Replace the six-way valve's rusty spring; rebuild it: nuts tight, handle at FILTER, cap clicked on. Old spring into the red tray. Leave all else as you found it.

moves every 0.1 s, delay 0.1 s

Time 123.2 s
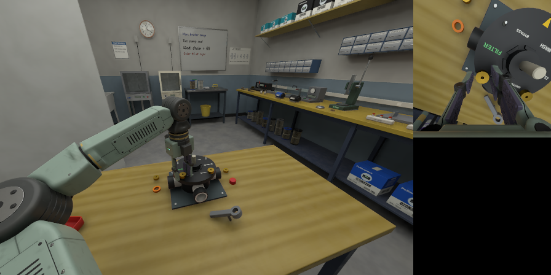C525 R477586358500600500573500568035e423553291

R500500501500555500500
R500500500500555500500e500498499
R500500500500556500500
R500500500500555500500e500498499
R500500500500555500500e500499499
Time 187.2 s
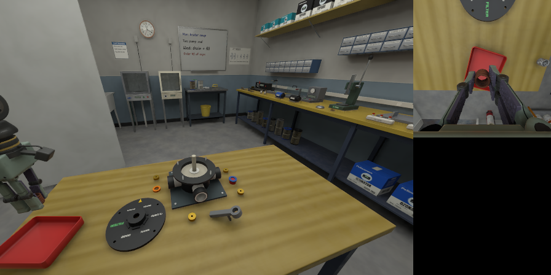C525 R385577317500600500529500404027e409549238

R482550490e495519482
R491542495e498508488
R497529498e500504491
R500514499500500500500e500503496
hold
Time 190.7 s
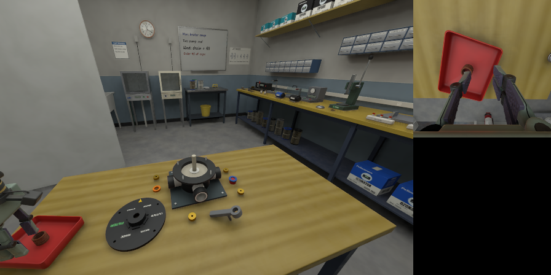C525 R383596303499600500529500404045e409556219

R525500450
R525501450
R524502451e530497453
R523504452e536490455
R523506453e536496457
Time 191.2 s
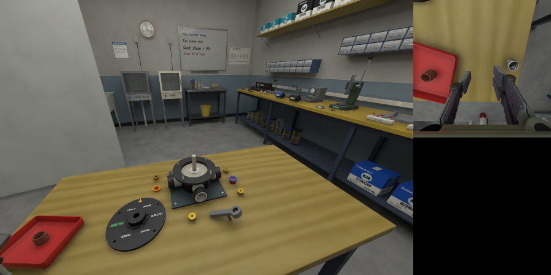C525 R396596278499600501529501404045e421557193

R518508465e526506468
R511510478
R505508490
hold
R500500499
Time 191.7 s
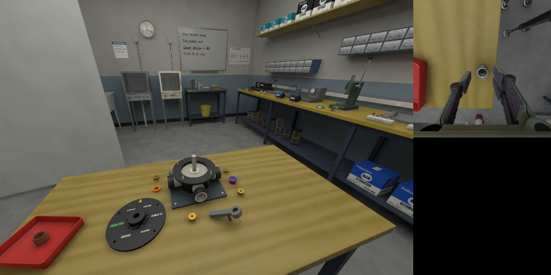C525 R403600262500600500529500404045e433558179

hold
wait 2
R498507500
R497513500
R498516500
R499514500
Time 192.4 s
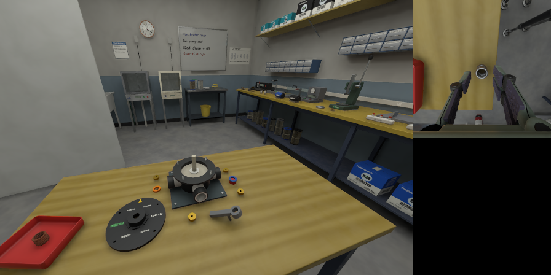C525 R403602262500600500529500404045e433560178

R500513500
R500512500
R500508500
hold
hold
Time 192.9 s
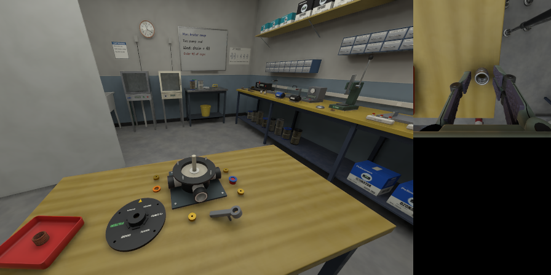C525 R403608262500600500529500404045e432563178

R500499500500500500475
hold
hold
hold
hold
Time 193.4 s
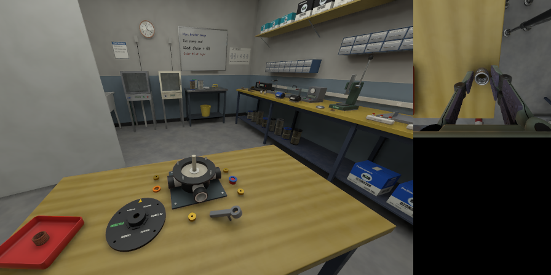C525 R403608262500600500529500404031e432563178

hold
hold
R500500500500500500491
hold
hold
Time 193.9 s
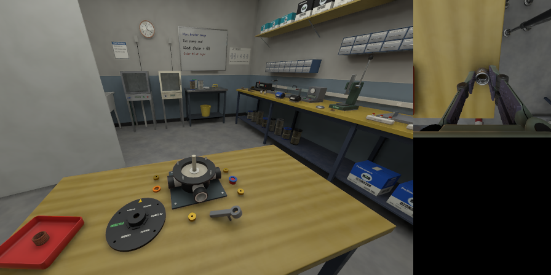C525 R403608262500600500529500404027e432563178

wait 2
R500497500
R500492500
R501479501
R502465504
R506454509
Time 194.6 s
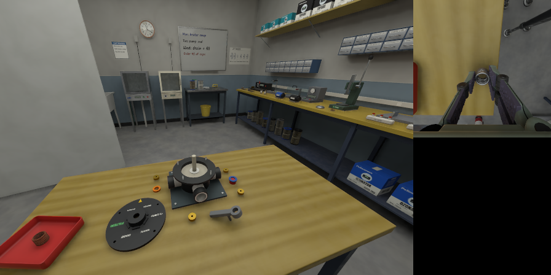C525 R403605262500600500529500404027e433561178

R511450515e499469516
R516454522e495470521
R521457528e485482527
R525465534e478491532
R527470538e474495538
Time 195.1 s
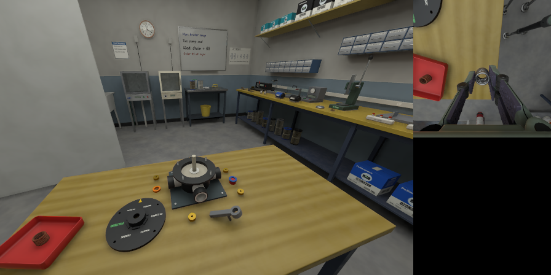C525 R409581271500600500529500404027e430549187

R529475541e474494543
R531481541e475497546
R532486543e476499550
R532489544e480497552
R532491545e486493552
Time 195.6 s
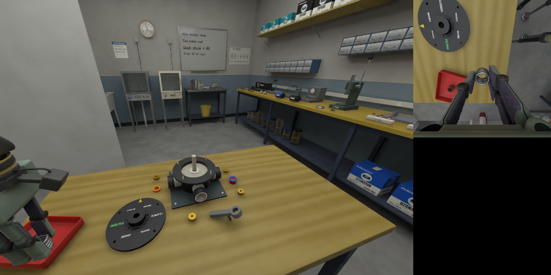C525 R424568291500600500529500404027e417546210

R533493544e494488549
R534496545e500483546
R533497545e505481545
R534499546e508481545
R534500546e506492551
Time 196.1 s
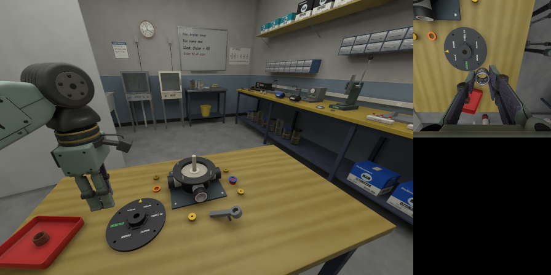C525 R441565314500600499529499404027e414539236

R533500545e504500555
R533501545
R533501546e512500554
R533501546e514504555
R532502545e518503551
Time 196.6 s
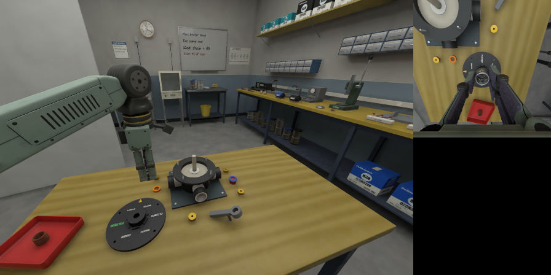C525 R459565338500600499529499404027e419536264

R532502545
R533502545
R533503545
R531504545
R529505542
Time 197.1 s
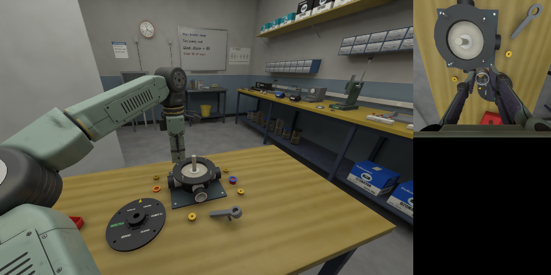C525 R476566361500600499529499404027e432536289

R523507533
R515508522
R506505512
hold
R499501500
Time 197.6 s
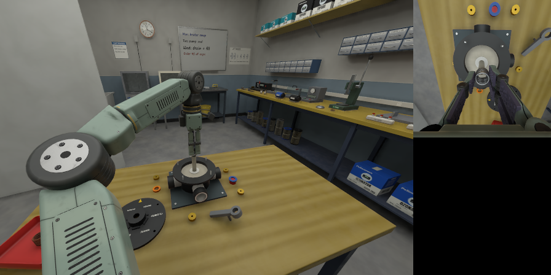C525 R487569376500600500529500404027e444537302

hold
hold
R500502500
R500505500
R500507500
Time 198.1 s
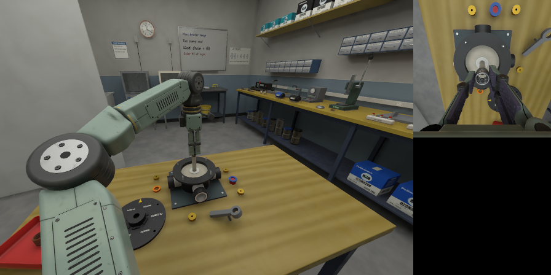C525 R487569376500600500529500404027e443538302

R500509500
R500514500
R500520500
R500526500
R500529500
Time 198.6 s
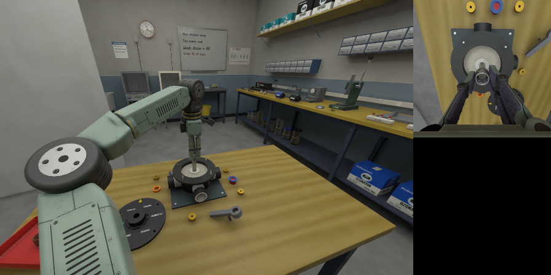C525 R487576376500600500529500404027e441540302

R499528500
R499524500
R500517500
R501511500
hold
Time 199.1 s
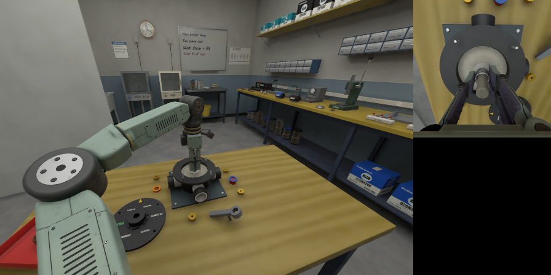C525 R487589376500600500529500404027e437546303

hold
R500501500500500500518
hold
hold
hold
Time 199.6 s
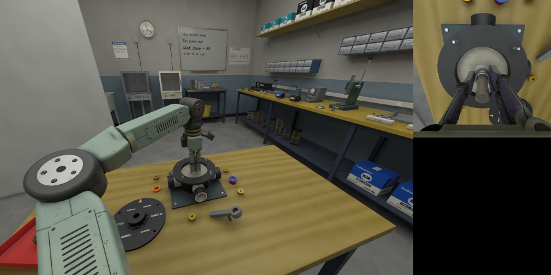C525 R487590376500600500529500404032e437546303

hold
hold
hold
hold
R500488500
R500474500
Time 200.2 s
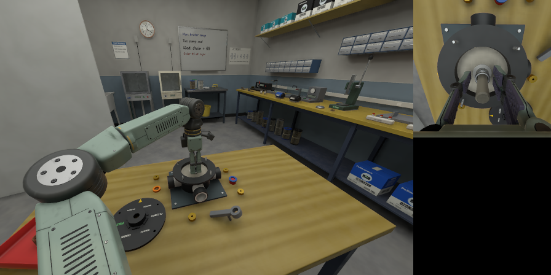C525 R487590376500600500529500404045e437546303

R500460500
R503454500500500500505
R517461501
R533473502
R546486502
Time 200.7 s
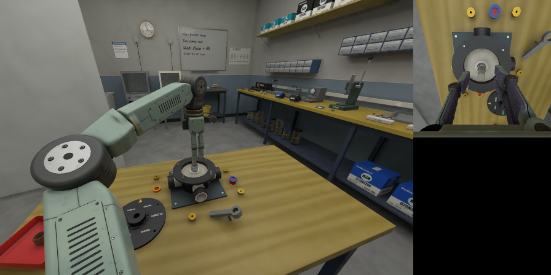C525 R489572376500600500529500404050e443539303

R550495502e530500519
R552501502e529507522
R550508503e528509520
R546519503
R539530502
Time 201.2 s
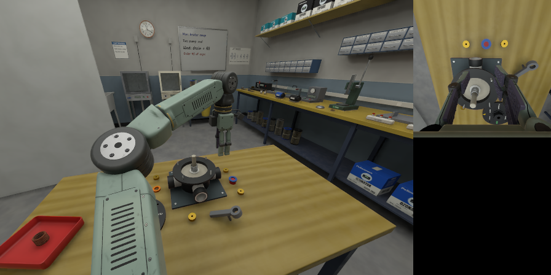C525 R516570377500600500529500404050e459539313

R531540501
R521546501
R513548501
R508548500
R503536500
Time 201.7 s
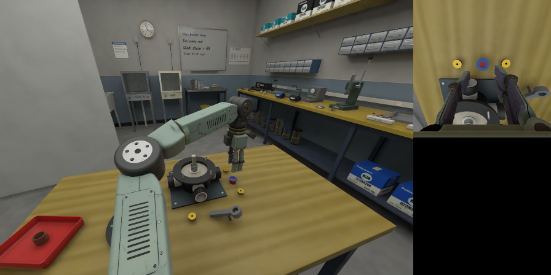C525 R529592378500600500529500404050e463547319

R501525500
R500512500
hold
hold
hold
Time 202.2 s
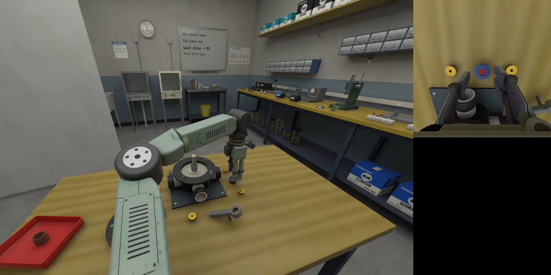C525 R530601378500600500529500404050e461552321

hold
R500506500
R500512500
R500515500
R500513500
R500508500
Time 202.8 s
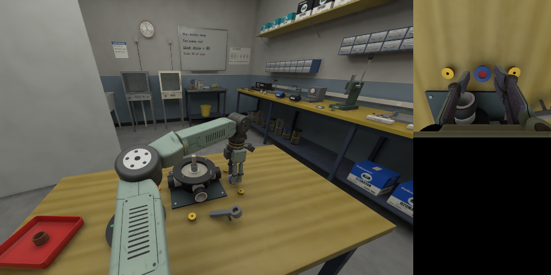C525 R530606378500600500529500404050e460554321

hold
hold
R500500499500500500478
hold
R500500500
hold
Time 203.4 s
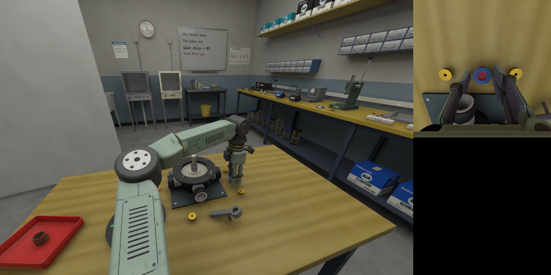C525 R529607378500600500529500404043e459555321

hold
hold
hold
R500500500500500500493
hold
